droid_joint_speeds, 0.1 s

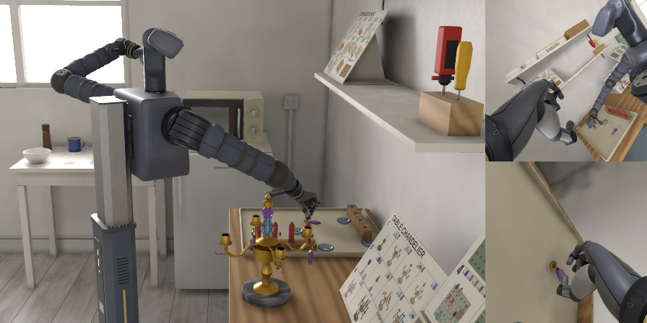R joints 60 11 -90 58 20 -43 26, 686 -54 32, 33 -38 -86, 75 66 0, 12, tips 17 28 106, 18 66 107, 6 43 74, -10 40 65, -21 39 59. L joints 72 135 -48 109 6 83 113, 219 382 607, 32 -55 -77, -37 67 -64, 33, tips 15 -14 110, 15 -80 110, 7 -44 74, -9 -40 66, -21 -39 60. Torso joints 746. Base. Camera -621 -1690 829, 49 83 -26, 86 -51 1

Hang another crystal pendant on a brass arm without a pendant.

[-0.10, -0.10, 0.02, -0.28, 0.00, 0.23, -0.02, 0.84, 0.000, 0.000, 0.000, 0.000, 0.000, 0.000, 0.000, 0.000, 0.000, 0.000, 0.000, 0.000, 0.000, 0.000, 0.000, 0.00, 0.00, 0.00, 0.00, 0.00, 0.00, 0.00, 0.66, 0.000, 0.000, 0.000, 0.000, 0.000, 0.000, 0.000, 0.000, 0.000, 0.000, 0.000, 0.000, 0.000, 0.000, 0.000, 0.000, 0.000, 0.000, 0.00]
